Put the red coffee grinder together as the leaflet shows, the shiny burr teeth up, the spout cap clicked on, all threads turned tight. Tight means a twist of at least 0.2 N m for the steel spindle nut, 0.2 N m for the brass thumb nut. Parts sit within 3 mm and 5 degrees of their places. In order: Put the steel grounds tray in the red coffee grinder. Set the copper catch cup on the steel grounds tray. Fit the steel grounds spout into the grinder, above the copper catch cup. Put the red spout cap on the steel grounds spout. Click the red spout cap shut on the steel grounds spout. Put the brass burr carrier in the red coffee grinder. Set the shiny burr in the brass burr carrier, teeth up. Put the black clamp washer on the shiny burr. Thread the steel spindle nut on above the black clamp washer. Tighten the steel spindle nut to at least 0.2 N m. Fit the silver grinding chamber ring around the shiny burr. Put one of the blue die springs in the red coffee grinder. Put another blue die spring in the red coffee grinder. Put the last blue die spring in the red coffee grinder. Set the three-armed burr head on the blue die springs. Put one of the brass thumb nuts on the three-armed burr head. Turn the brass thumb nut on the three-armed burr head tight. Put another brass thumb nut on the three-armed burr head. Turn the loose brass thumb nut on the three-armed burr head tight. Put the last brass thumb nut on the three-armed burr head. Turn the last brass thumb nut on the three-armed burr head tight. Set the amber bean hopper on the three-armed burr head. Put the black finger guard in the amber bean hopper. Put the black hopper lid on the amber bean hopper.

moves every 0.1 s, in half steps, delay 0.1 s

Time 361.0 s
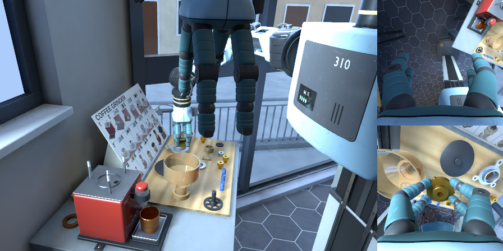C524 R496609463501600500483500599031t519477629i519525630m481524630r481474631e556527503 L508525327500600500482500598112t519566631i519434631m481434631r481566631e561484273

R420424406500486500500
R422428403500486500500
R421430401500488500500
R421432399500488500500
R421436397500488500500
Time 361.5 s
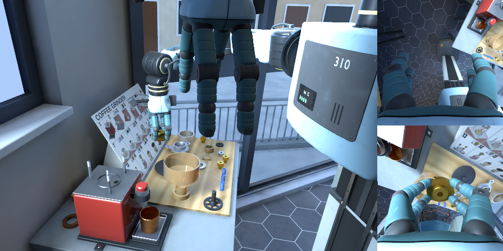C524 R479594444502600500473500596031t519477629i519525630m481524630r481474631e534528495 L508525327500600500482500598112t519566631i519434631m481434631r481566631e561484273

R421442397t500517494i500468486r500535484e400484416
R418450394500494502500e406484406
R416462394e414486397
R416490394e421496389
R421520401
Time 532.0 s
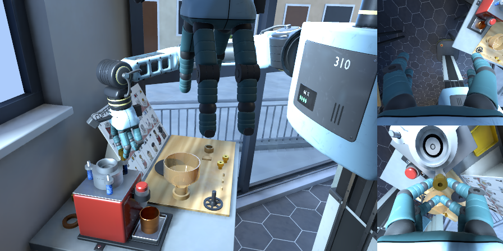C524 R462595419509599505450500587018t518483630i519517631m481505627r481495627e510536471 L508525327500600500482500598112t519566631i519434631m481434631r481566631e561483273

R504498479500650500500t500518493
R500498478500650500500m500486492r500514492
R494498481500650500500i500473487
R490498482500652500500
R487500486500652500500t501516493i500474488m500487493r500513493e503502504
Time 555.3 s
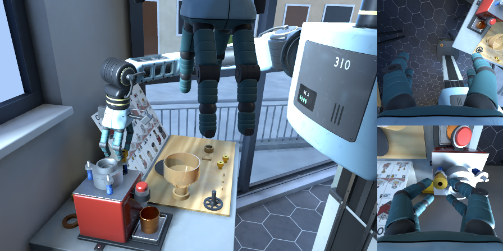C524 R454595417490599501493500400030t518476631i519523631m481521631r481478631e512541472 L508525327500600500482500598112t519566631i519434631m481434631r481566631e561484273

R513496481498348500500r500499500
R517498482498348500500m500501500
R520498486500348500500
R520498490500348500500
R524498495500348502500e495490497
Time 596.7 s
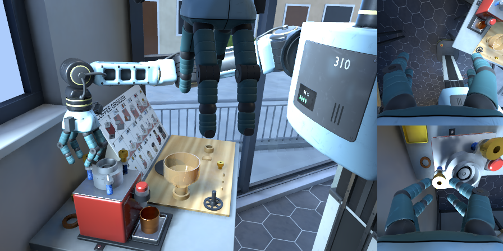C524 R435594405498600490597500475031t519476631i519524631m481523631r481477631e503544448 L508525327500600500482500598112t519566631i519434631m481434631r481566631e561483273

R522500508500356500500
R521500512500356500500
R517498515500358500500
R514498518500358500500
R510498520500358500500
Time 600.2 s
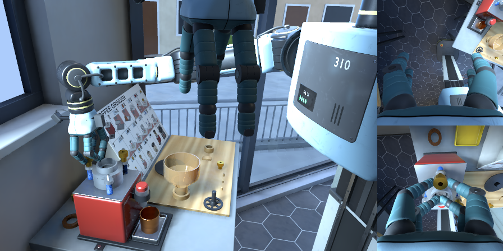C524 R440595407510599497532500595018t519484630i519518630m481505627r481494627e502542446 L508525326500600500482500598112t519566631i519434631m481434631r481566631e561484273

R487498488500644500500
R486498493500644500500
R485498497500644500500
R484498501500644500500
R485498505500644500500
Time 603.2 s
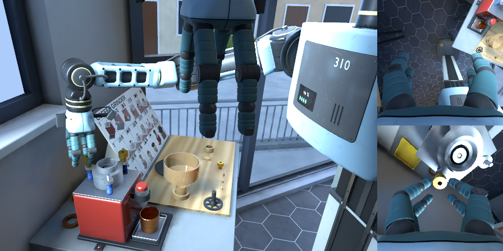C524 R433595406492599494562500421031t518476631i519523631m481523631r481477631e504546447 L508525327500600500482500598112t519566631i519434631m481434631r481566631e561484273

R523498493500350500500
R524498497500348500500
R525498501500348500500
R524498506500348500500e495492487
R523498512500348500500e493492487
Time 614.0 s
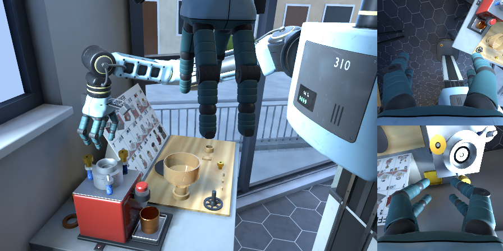C524 R443589424489599502473499404037t518473631i519527631m481527631r481473631e511551465 L508525327500600500482500598112t519566631i519434631m481434631r481566631e561484273

R610526594502388498500
R615526587502388498500
R620526580502388498500
R623526576501388496500
R626524571499388496500
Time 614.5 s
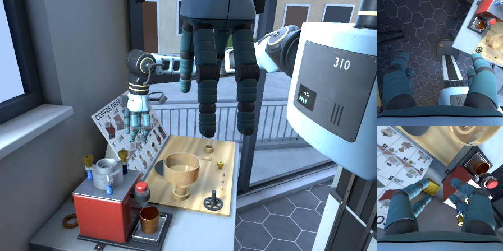C524 R465595444490599495552501414037t518473631i519527631m481527631r481473631e533546491 L508525327500600500482500598112t519566631i519434631m481434631r481566631e561484273

R628524569499388496500
R629524566500388498500
R631522564500390498500
R630522562500390498500
R630524560500390498500
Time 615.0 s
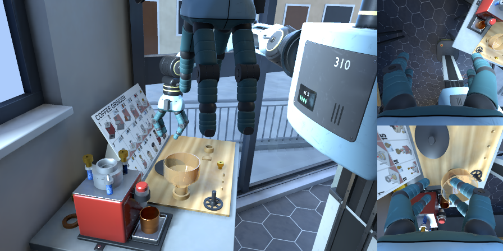C524 R491601459497599490598501479037t518473631i519527631m481527631r481473631e554520503 L508525327500600500482500598112t519566631i519434631m481434631r481566631e561484273

R630528558500388498500e554414483
R630534558500388498500e549432482
R627542555500390498500
R623550553500390500500
R616562551502390500500
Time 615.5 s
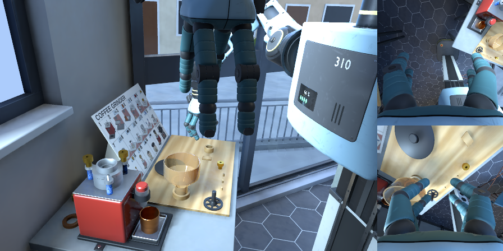C524 R517607472506599491583500556037t518473631i519527631m481527631r481473631e566500500 L508525327500600500482500598112t519566631i519434631m481434631r481566631e561484273

R607576546502388500500
R593592539502390498500
R573606528500392498500
R549604519500408500500
R528590509500434500500
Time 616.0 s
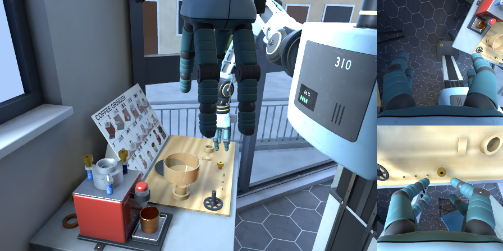C524 R537622481510599498524500597037t518473631i519527631m481527631r481473631e563502500 L508525327500600500482500598112t519566631i519434631m481434631r481566631e561484273

R513562504502460502500
R506534501
hold
hold
R502498498500500500500
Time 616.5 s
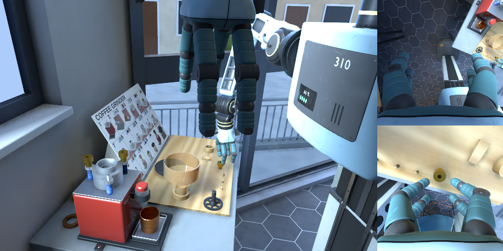C524 R542638483510599502485500599037t518473631i519527631m481527631r481473631e558513503 L508525327500600500482500598112t519566631i519434631m481434631r481566631e561484273

hold
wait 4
R502498498
R500498498
hold
hold
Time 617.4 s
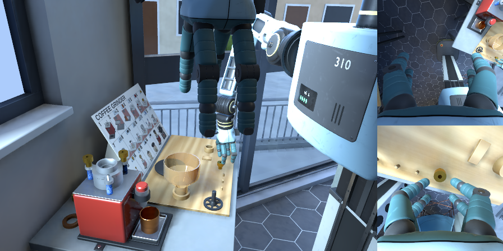C524 R542638483510599502485500599037t518473631i519527631m481527631r481473631e558513503 L508525327500600500482500598112t519566631i519434631m481434631r481566631e561484273

R502498498
hold
hold
R502512498
R502526498
R502536498
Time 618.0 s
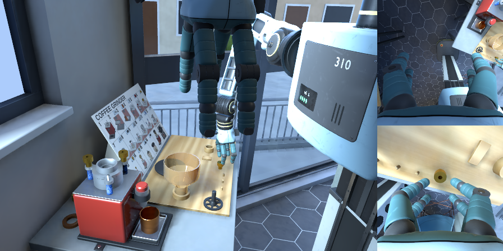C524 R542639483510599502485500599037t518473631i519527631m481527631r481473631e558513503 L508525327500600500482500598112t519566631i519434631m481434631r481566631e561484273

R502536500
R502524500
R502512500
hold
Rt500506500i500494500m500494500r500506500
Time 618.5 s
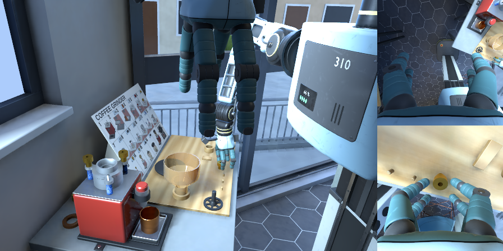C524 R542644483510599502485500599037t518473631i519527631m481527631r481473631e557519503 L508525327500600500482500598112t519566631i519434631m481434631r481566631e561484273

Rt500503500i500498500m500497500r500502500
Rt500505498i500492498m500492498r500507498
Rt500505500i500495500m500494500r500505500
hold
Rt500503501i500497501m500496501r500503501
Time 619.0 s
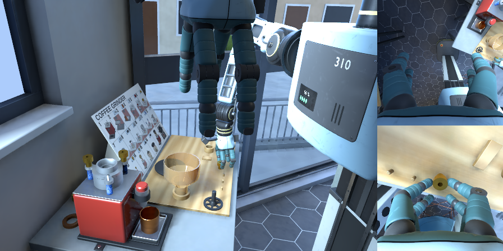C524 R542644483510599502485500599025t518479630i519520630m481520630r481479630e557519503 L508525327500600500482500598112t519566631i519434631m481434631r481566631e561484273

Rt501500500i500501500m500497500r500504500
Rt500501500i500498500r500501500
Rt500505499i500493498m500494498r500505499
Rt500508497i500488496m500490496r500509497
R502498498t500509496i500486495m500489495r500511495
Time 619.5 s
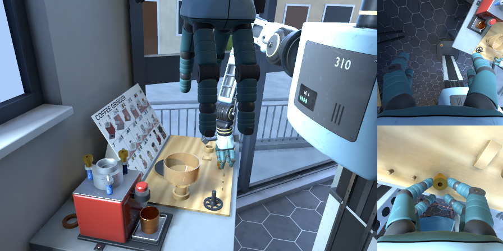C524 R542644483510599502485500599021t519482631i519519631m481514630r481484630e557519503 L508525327500600500482500598112t519566631i519434631m481434631r481566631e561484273

R502488498t500508497r500508497
R502478498t500509497i500486495m500495498r500505498
R502470500
R502472498
R502480500
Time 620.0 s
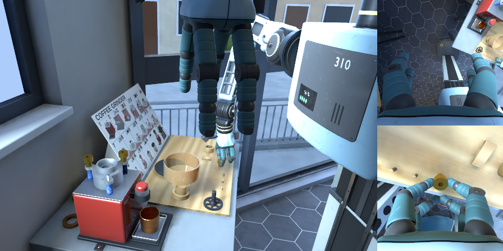C524 R542641483510599502485500599019t519483630i519519631m481506627r481492627e557517503 L508525327500600500482500598112t519566631i519434631m481434631r481566631e561484273

R502490498
hold
hold
R495464497500488500500
R484430493500474500500
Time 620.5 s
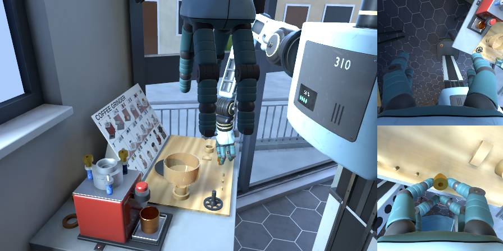C524 R541639483510599502485500599019t519483630i519519631m481506627r481492627e558514503 L508525327500600500482500598112t519566631i519434631m481434631r481566631e561484273

R462402485500460500500e519428484
R440394475500452500500e519434484
R419396469500448500500e516454487
R404404466500446500500
R395416464500446500500
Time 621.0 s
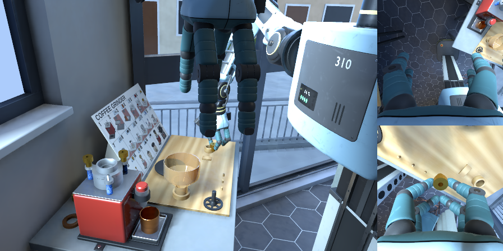C524 R530619479509599505456499590019t519483630i519519631m481506627r481492627e561502500 L508525327500600500482500598112t519566631i519434631m481434631r481566631e561483273

R388422461500446500500
R384430458500446500500
R381434454500446500500
R380438450500446502500
R379442446500446502500
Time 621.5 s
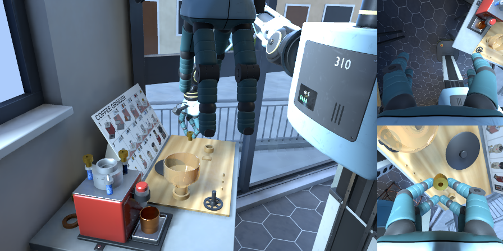C524 R506604471507599509425499566019t519483630i519519631m481506627r481492627e558507501 L508525327500600500482500598112t519566631i519434631m481434631r481566631e561484273

R382444440500446502500
R387448433500446502500
R393452423500446502500e408660449
R397456412500446502500
R405458399500446502500e388588416
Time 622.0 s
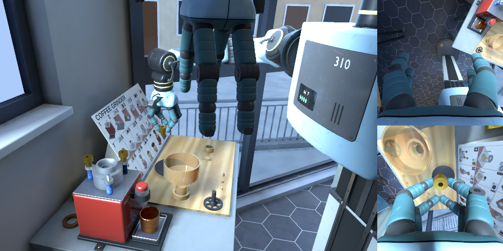C524 R482593458503599510405499532019t519483630i519519631m481506627r481492627e544537499 L508525327500600500482500598112t519566631i519434631m481434631r481566631e561484273

R412462387501446504500e387542414
R423468379501444504500t500508498i500485494e394506417
R432474373501444504500e401480420
R440480369501444504500e408472416
R445484368501446504500e418470414
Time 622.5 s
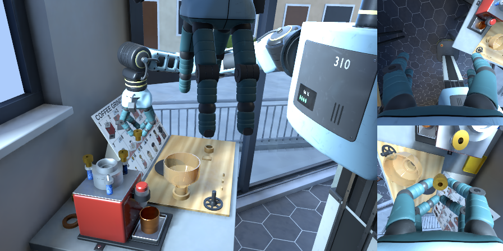C524 R465587434498599510400499493019t519483631i519518631m481506627r481492627e522547482 L508525327500600500482500598112t519566631i519434631m481434631r481566631e561483273

R451488365499446504500e424476403
R453492365498446502500
R456500370498448502500
R461512383498452502500
R473526416499464504500
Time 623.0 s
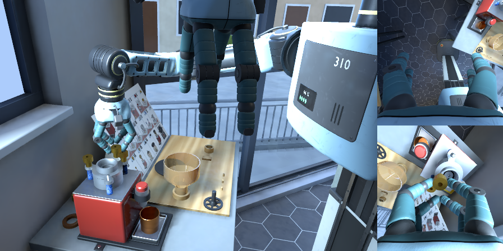C524 R454586406494599508410498456019t519483631i519518630m481506627r481492627e507543462 L508525327500600500482500598112t519566631i519434631m481434631r481566631e561483273

R486536450499476504500
R496528478
hold
hold
R502500500
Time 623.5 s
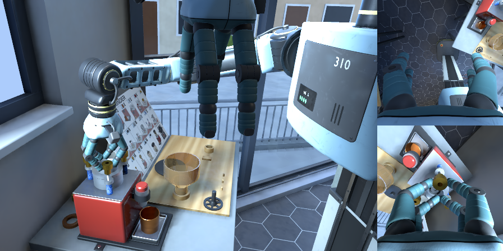C524 R451591397492599507417497444019t519483631i519518630m481506627r481492627e504544453 L508525327500600500482500598112t519566631i519434631m481434631r481566631e561483273

hold
R502500500
hold
hold
hold
R502500502
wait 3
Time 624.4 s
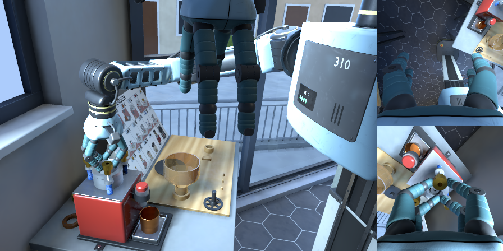C524 R451592397491599507417497444019t519483631i519518630m481506627r481492627e504544453 L508525327500600500482500598112t519566631i519434631m481434631r481566631e561483273

R502498502501500496500
R502500502503500493500
R502504500503500493500
R502510500
R502516500
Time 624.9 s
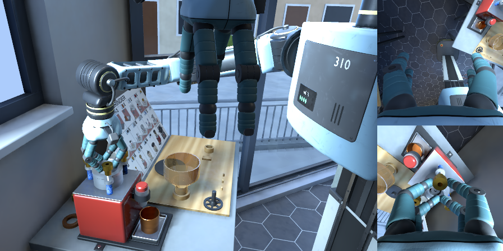C524 R451592397495600508417500444019t519483631i519518630m481506627r481492627e504544451 L508525327500600500482500598112t519566631i519434631m481434631r481566631e561483273

R502520502
hold
R502508502
hold
hold
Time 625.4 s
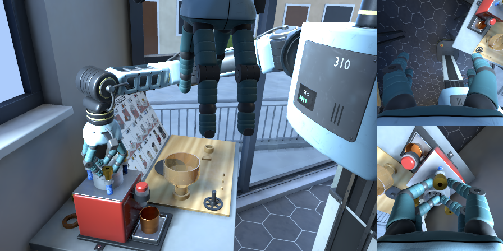C524 R451595397495600508417500444019t519483631i519518630m481506627r481492627e504545451 L508525327500600500482500598112t519566631i519434631m481434631r481566631e561483273

R511498504500546500500t500514495i500479492m500491496r500509496
R517498505500594500500t500519492i500472487m500484492r500516492
R523498504500630502500
R525498501500640500500t500517493i500473488m500487493r500514493e503522485
R524498497500644500500t500516494i500475489m500488494r500512494
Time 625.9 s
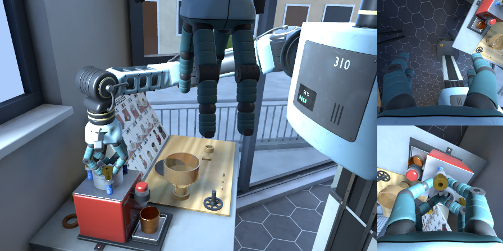C524 R453595398499600510400500493018t519484631i519518631m481504627r481493627e504546450 L508525327500600500482500598112t519566631i519434631m481434631r481566631e561483273

R521498494500644500500t500514494i500476489m500490494r500511494e502514487
R520498490502644500500t500514495i500477490m500491495r500510495e500504492
R518498486502644500500t500513495i500478491m500492496r500509496
R513498483500644500500i500479491r500508496
R509498482500644500500t500512495m500493496
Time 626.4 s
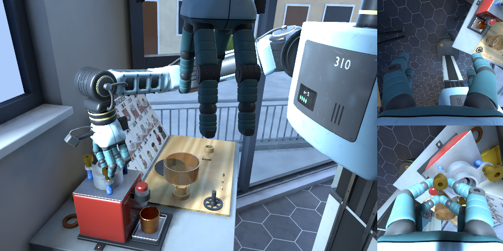C524 R457595396508599507436500577018t519483631i519518631m481504627r481493627e505549449 L508525327500600500482500598112t519566631i519434631m481434631r481566631e561483273

R504498481500646500500i500480492
R500498482500646500500r500507496
R497498482500646500500t500513495i500479491m500492496r500508496e508526490
R493498483500644502500t500514494i500478490m500491495r500510495
R489498486500644500500t500515494i500477490m500490495r500511495
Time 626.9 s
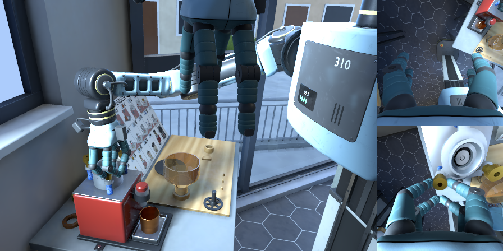C524 R458595391509599495545500589019t519483631i519518631m481505627r481493627e506553447 L508525326500600500482500598112t519566631i519434631m481434631r481566631e561483273

R487498488500644500500
R484498493500644500500t500515494i499476489m500489494r500511494
R483498497500644502500e510522488
R482498502500644502500e511522486
R483498505500646500500
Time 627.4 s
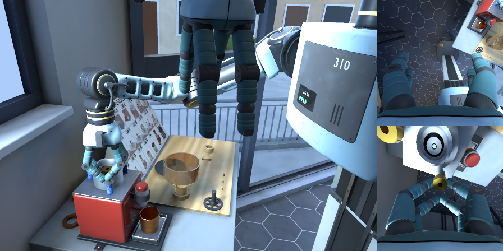C524 R454595389500599490600500505018t518483631i519518631m481505627r481493627e508557446 L508525326500600500482500598112t519566631i519434631m481434631r481566631e561484273

R484498511500646500500i499477490r500510495e503506493
R487498515500644500500e498496500
R491498518500644500500e495492505
R494498520500644500500e493488505
R498498521500644500500e493488504
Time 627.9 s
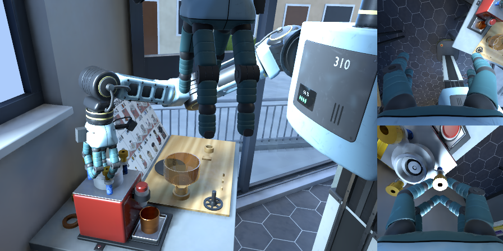C524 R450595391492599494562500421018t518483631i519518631m481505627r481493627e509559445 L508525326500600500482500598112t519566631i519434631m481434631r481566631e561483273

R502498522500644500500t500511496i499482493m500492496r500508496e494490499
R506498521500644500500t500504499i500494498m500497499r500503499e498498490
R508498521500638500500t500499500i500501500m500501500r500499500
R509498515500598500500t500497500i500503500m500503500r500497500
R508498509502552500500t500495500i500504500m500505500r500495500
